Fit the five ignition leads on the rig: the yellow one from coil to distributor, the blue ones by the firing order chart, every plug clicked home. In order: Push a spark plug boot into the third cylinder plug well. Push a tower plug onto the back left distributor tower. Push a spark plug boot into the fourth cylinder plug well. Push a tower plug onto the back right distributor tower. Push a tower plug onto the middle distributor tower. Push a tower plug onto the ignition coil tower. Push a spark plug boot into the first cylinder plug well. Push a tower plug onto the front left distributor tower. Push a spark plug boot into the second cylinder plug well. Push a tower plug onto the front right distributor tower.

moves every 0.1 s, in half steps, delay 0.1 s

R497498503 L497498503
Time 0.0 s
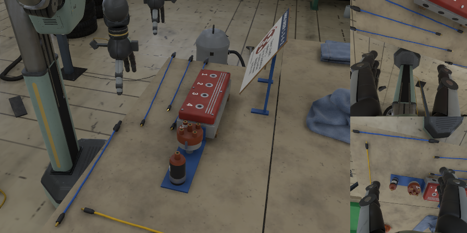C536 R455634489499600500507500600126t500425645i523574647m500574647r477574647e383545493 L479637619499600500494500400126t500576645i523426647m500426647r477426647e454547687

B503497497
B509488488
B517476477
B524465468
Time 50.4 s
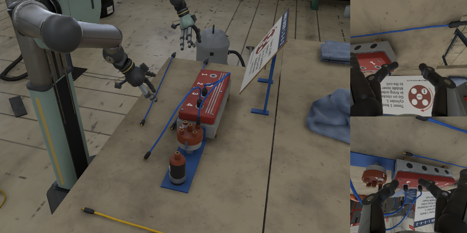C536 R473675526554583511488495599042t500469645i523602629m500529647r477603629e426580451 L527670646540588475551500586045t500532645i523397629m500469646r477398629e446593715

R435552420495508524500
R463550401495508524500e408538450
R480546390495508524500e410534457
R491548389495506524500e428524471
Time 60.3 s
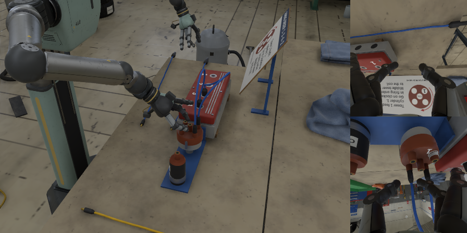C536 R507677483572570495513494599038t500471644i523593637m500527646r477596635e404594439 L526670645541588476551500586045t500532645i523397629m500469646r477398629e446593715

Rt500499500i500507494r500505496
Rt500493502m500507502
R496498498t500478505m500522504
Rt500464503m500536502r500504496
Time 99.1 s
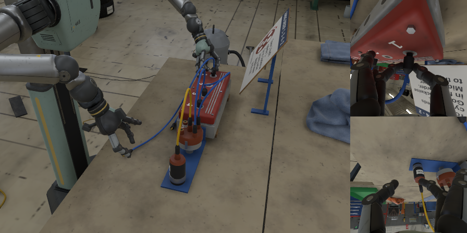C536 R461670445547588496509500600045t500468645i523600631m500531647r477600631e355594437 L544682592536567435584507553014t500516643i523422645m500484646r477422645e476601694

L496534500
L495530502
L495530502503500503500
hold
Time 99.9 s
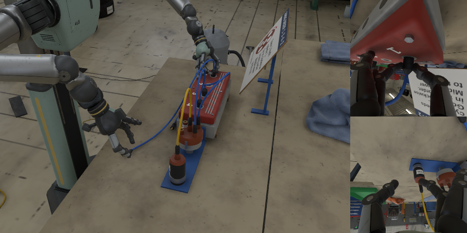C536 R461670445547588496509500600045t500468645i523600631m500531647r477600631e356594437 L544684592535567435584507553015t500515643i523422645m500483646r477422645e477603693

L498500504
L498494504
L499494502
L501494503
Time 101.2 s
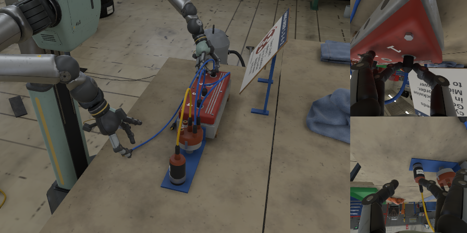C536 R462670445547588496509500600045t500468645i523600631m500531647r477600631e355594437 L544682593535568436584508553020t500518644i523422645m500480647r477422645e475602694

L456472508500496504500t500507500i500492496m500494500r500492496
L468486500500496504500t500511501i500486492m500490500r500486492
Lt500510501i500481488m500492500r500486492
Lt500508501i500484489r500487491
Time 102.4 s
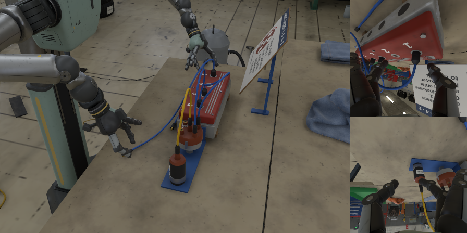C536 R462670445547588496509500600045t500468645i523600631m500531647r477600631e355594437 L536677595534569437583509556101t500558649i523398630m500439650r477398630e471598699

hold
Lt500503498
L496498500t500500499m500501500
L477494493500494506500t500496499m500505500
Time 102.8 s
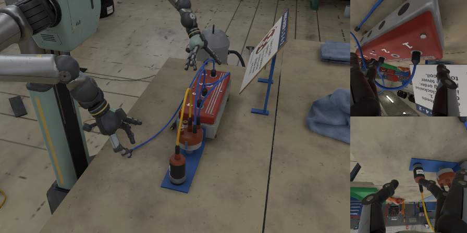C536 R462670445547588496509500600045t500468645i523600631m500531647r477600631e355594437 L536677595534569437583509555126t500575646i523398629m500426647r477398629e471598699

L454492481501486513500t500492500m500508500
L431492463502480520500t500490500m500510500
L413494449503474529500t500489500m500510500
L407496441504470532500t500491500m500511500
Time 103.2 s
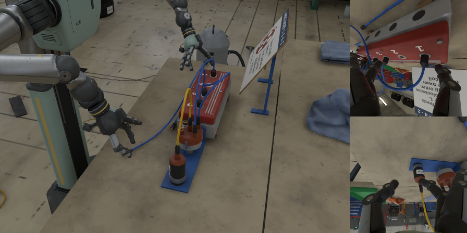C536 R462670445547588496509500600045t500468645i523600631m500531647r477600631e355594437 L528676591533573441576517563116t500568645i523398629m500435647r477398629e472598698

L409498437504470532500t500493499m500510499e555494440
L409502437502470531500t500494499m500510499e559490429
L411502438502470533500t500494500m500510500
L409502437504470534500t500493500m500511497
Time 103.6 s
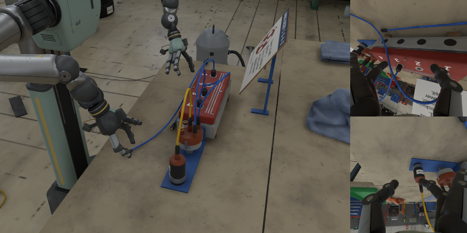C536 R462670445547588496509500600045t500468645i523600631m500531647r477600631e355594437 L508676578527582450554530578093t500558645i523398629m500447646r477398629e482597687

L411502438504470532500t500492500m500512493
L413504432504468534500t500491499m500512488e554494384
L416508429504468534500t500491498m500511487e545498378
L422514425504470532500t500491495m500505493e536504379
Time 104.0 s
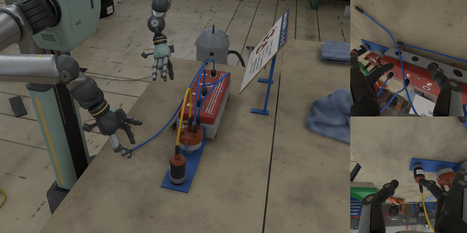C536 R462670445547588496509500600045t500468645i523600631m500531647r477600631e355594437 L489677564517589457526538589071t500551645i523398629m500462640r477398629e494596665

L428516421502470533500t500491492m500504495e523512386
L436518418502470533500t500491490m500503498
L441522416504470534500t500491487
L447526412502470531500t500492492
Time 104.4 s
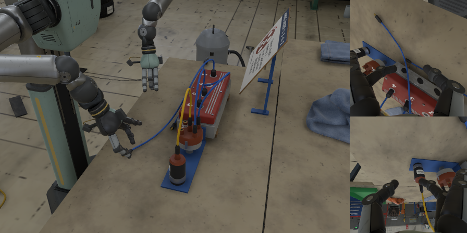C536 R462671445547588496509500600045t500468645i523600631m500531647r477600631e355594437 L473681547504592462496538592052t500539638i523398629m500469631r477398629e500598639

L455528408502470531500t500494501i500502502m500510497r500502502
L460532406502470533500t500505505i500499500m500501500r500499500e483544415
L464534408502470531500t500502499m500499500e479540420
L467534407502470531500t500499496
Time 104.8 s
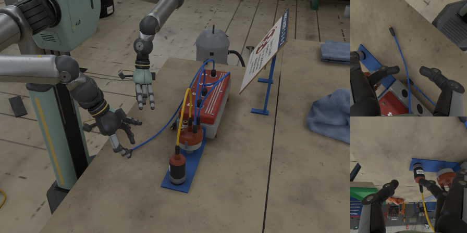C536 R462670445547588496509500600045t500468645i523600631m500531647r477600631e355594437 L463688526490593465466530589039t500532633i523398630m500475629r477398630e498607619

L469536407502470531500t500496497i500501501m500505498r500501501
L470540408502470531500t500490497i500503503m500516493r500503502
L469546412501470530500t500499499i500499499m500498501r500499499
L473554422501470529500t500499499m500494502
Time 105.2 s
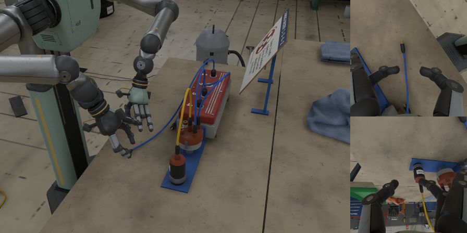C536 R462670445547588496509500600045t500468645i523600631m500531647r477600631e355594437 L456696505476590464441516579035t500531630i523399631m500478628r477399631e490617602

L478558437500474526500t500502500m500490504e455544451
L488550467500482517500
L497538492499490508500t500501500
L500520504m500499500
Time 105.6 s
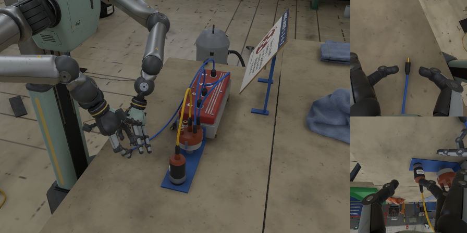C536 R462670445547588496509500600045t500468645i523600631m500531647r477600631e355594437 L451708491466585460426502567040t500530629i523397629m500472630r477398629e481627592

L500504504
hold
hold
L499508502t500497500m500502500
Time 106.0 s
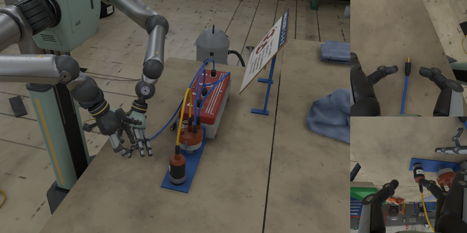C536 R462670445547588496509500600045t500468645i523600631m500531647r477600631e355594437 L451710491466585459425502566042t500531629i523397629m500471631r477398629e480629592

L500518500500502500500t500494500m500505500
L500524500
L500526500500504500500m500505500
L500528500t500502500m500501500
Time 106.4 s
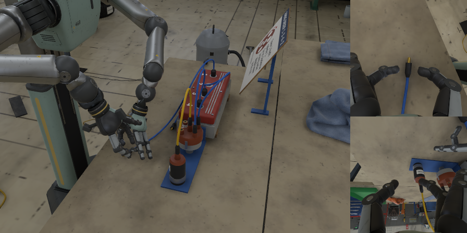C536 R462670445547588496509500600045t500468645i523600631m500531647r477600631e355594437 L451714491466585460426502567034t500527629i523397629m500475630r477398629e479630591

L499528502t500497498i500502502m500508497r500502502
L498522504t500501500i500501500m500501500r500500499
L500514504t500499500
L503510503t500493497i500501501m500510496r500504503
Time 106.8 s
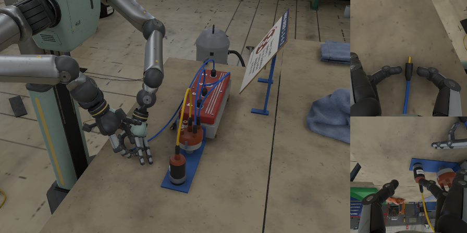C536 R462670445547588496509500600045t500468645i523600631m500531647r477600631e355594437 L451720491465585460427502568027t500525628i523398630m500480629r477396628e477632590

Lt500498500i500496496m500499501r500501501
L501508503503500503500i500496496r500501501
Lr500499500
L500506504t500500501m500501501r500501501
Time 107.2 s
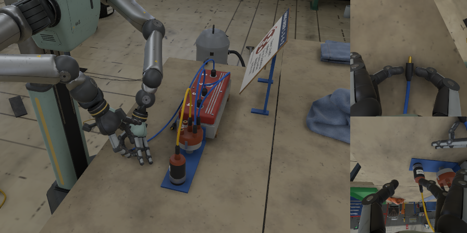C536 R462670445547588496509500600045t500468645i523600631m500531647r477600631e356594437 L451720490467585458427505568025t500523628i523400632m500480630r477396628e477633590

L500506504t500496500m500505500
L502508505t500495501
Lm500505500
Lm500505500
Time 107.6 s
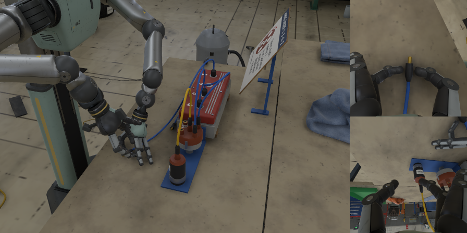C536 R462670445547588496509500600045t500468645i523600631m500531647r477600631e356594437 L451720490467585459427504568020t500520628i523401633m500483631r477394626e476633590

Lt500497500m500505500
Lt500497500m500505500r500503503
Lt500501500m500501500
Lt500495497i500498498m500511493r500505504
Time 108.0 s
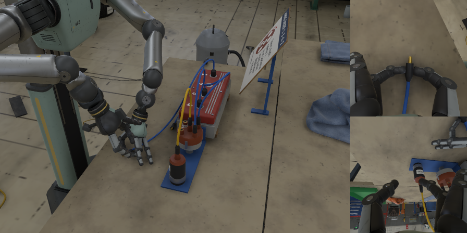C536 R462670445547588496509500600045t500468645i523600631m500531647r477600631e356594437 L451720490466585459427504568013t500518628i523401633m500487631r477394626e476633590

Lt500488493i500501500m500522484r500508507
Lt500482488i500503503m500528477r500507506
Lt500483489i500505503m500526479r500506505
Lt500481489i500504503m500527479r500506505
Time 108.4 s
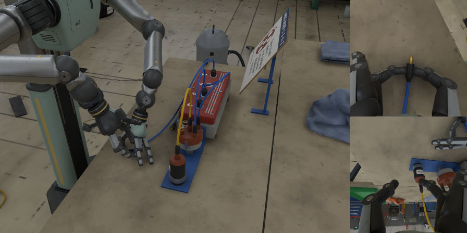C536 R462670445547588496509500600045t500468645i523600631m500531647r477600631e356594437 L451720490467585459427505568009t500517627i523405636m500490629r477395626e476633590

Li500505503m500528479
Li500507504m500528478r500507506
Li500505503
L500502506i500506503
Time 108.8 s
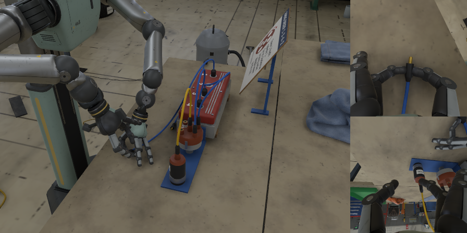C536 R462670445547588496509500600045t500468645i523600631m500531647r477600631e356594437 L451720490467585459427505568009t500515627i523413640m500489630r477395626e476633590

L500482506503500503500i500506503r500508507
L497456507504504500500
L489426511505510489500t500483489i500505503m500529477r500506505e523452496
L481408516503516477500t500486491i500506502m500525481r500506505e528434490
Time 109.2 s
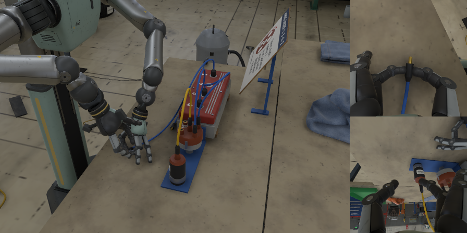C536 R462671445547588496509500600045t500468645i523600631m500531647r477600631e356594437 L451716491467586460428504569009t500515628i523418643m500489630r477401632e478631591

L476404521503520471500t500489494i500505502m500521486r500506505
L475408524504522469500t500488494m500522485r500507505
L472412525504522469500t500486492m500524482r500507504
L472414525505522467500t500484490m500526479r500507504
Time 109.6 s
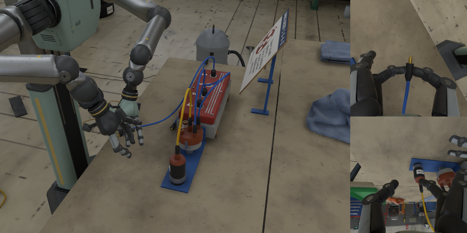C536 R462670445547588496509500600045t500468645i523600631m500531647r477600631e355594437 L447697495480592466440516578009t500515628i523423645m500489630r477407637e484617589

L472414527503522467500t500483489i500499500m500529476r500507504e495420465
L469414528502522468500r500507504e487414462
L469414528504522469500r500507503e480392459
L469414528505522467500r500506503e465366458
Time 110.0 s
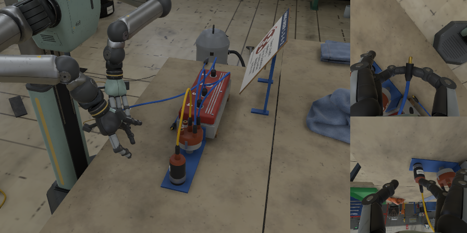C536 R462670445547588496509500600045t500468645i523600631m500531647r477600631e355594437 L442678500497595469459527587009t500515628i523423645m500489630r477416642e483600583

L475416531505520467500t500484490m500527478r500505503e459362468
L484414530504520469500t500487493i500501500m500523483r500504502e448360479
L507420526504522469500t500485491m500525480e453372498
L531430525505522467500t500486492m500525481e459392511
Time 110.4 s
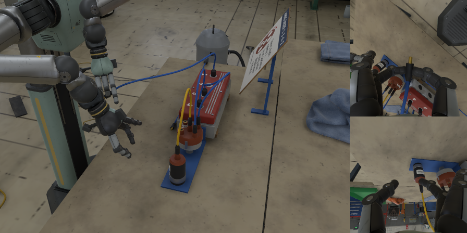C536 R462670445547588496509500600045t500468645i523600631m500531647r477600631e356594437 L438660506516594471480532593009t500515628i523423646m500489630r477422645e475570577

L558454517505522467500t500489494i500503501m500520486r500503501e469420518
L578480506502520468500t500493496m500515490e483454515
L586502496502520468500t500493497i500501500r500501500e495484507
L585516493502522468500i500499500r500499500e503504499
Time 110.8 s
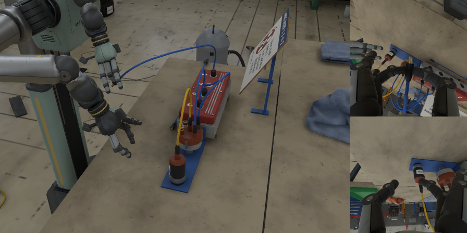C536 R461670445547588496509500600045t500468645i523600631m500531647r477600631e356594437 L449650509533589469504532595009t500516628i523425646m500489630r477425646e469553580

L583524493503522467500e510518496
L583526493503520467500t500490495i500497499m500517488r500497499
L582526494502520468500t500488493m500520485
L583526493502522468500t500486492m500523483e519530501
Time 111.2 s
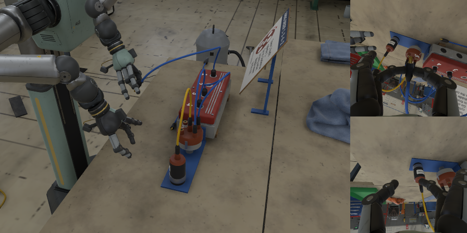C536 R462670445547588496509500600045t500468645i523600631m500531647r477600631e356594437 L469654507548580465526526593009t500516628i523424646m500489630r477424646e470555580

L583526493503522467500t500485491m500525481e539558509
L583528493501520466500t500483490m500527478e553578519
L585530493500520468500t500482489m500528476e551574527
L583532493502520468500e544564531
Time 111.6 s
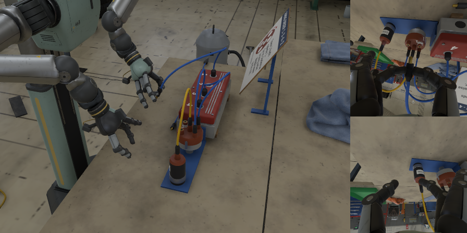C536 R462670445547588496509500600045t500468645i523600631m500531647r477600631e356594437 L487661504560568457546515588009t500516628i523423645m500489630r477423645e478566582

L580534489502520468500e538560533
L571538486500518474500e535560531
L548534487500510485500e520546519
L527526492499504493500e511536509
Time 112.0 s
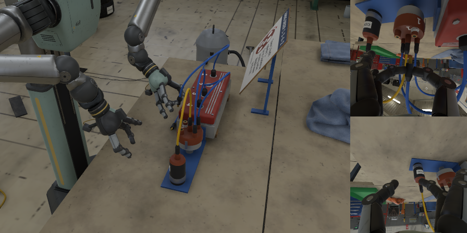C536 R462670445547588496509500600045t500468645i523600631m500531647r477600631e355594437 L505668501566555449560502580009t500515628i523422645m500489630r477423645e486579589

L509512495499502497500e505520504
Lt500486491i500501501m500525480r500501501
Lt500489494i500505502m500521485r500505502
Lt500493496m500516490
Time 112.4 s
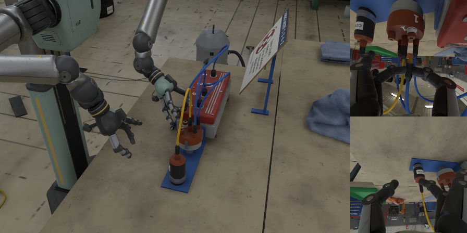C536 R462670445547588496509500600045t500468645i523600631m500531647r477600631e355594437 L509672499567553448561500579009t500515628i523422645m500489630r477423645e488583590

Lt500493497i500502500m500515491r500502501
L499498502i500498499m500515490r500498499
hold
L499510502495500496500
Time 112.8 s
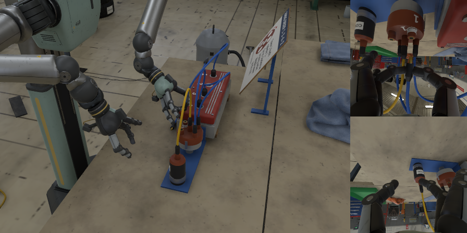C536 R462670445547588496509500600045t500468645i523600631m500531647r477600631e355594437 L509672499567553448561500579009t500516628i523425646m500489630r477425646e488583590

L499522502490500492500e502530494
L499528502489500491500e502538501
L501528503490500494500t500492496i500498499r500498500e503532497
L501526503493500495500e499524493
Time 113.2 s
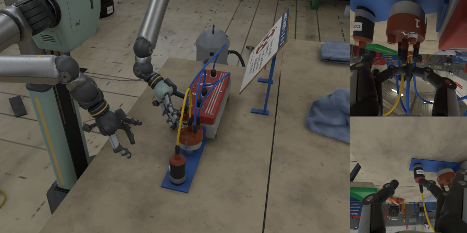C536 R462670445547588496509500600045t500468645i523600631m500531647r477600631e355594437 L509677499570546445561502579009t500516628i523424646m500489630r477424646e488590590

L498524504495500496500e496522494
L497520503e500520496
L497516503e500518500
L499510502r500499499e503516503
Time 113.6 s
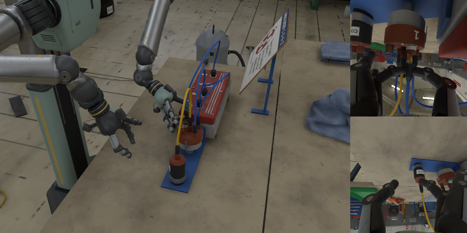C536 R462670445547588496509500600045t500468645i523600631m500531647r477600631e355594437 L509682499571543444561503579009t500516628i523423645m500489630r477422646e488593590

L498510504e501514503
L498506504t500491495m500516489e498508499
Lt500489494m500519487r500501500e500506500
Lt500487493m500522484
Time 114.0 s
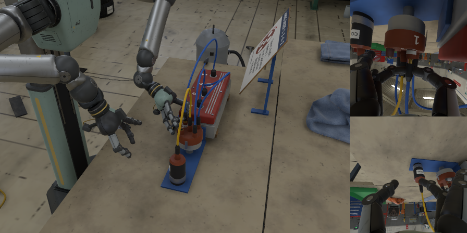C536 R462670445547588496509500600045t500468645i523600631m500531647r477600631e355594437 L509684499571543444561503579009t500516628i523423645m500489630r477421645e489596591

Lt500486492m500524482
Lt500483490m500527478
L498510504t500482489m500528476
L498516504
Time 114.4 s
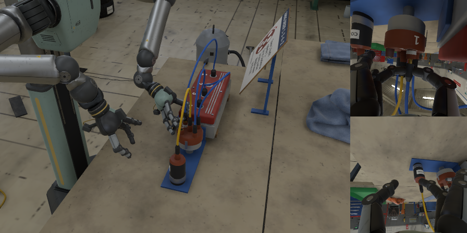C536 R462670445547588496509500600045t500468645i523600631m500531647r477600631e355594437 L509684499571543444561503579009t500516628i523423645m500489630r477423645e489596591

L499520502t500483489
L498526504e495520496
L497530503500502500500e496524498
L498524504e497520501
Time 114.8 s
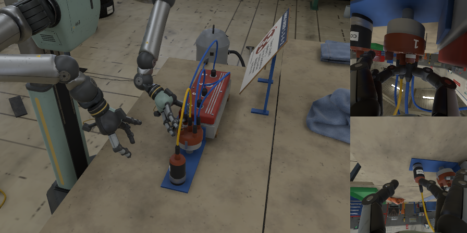C536 R461670445547588496509500600045t500468645i523600631m500531647r477600631e356594437 L509686499571542444561503579009t500515627i523423645m500489630r477423645e488598591

L498526504e497514497
hold
Lm500529478
hold
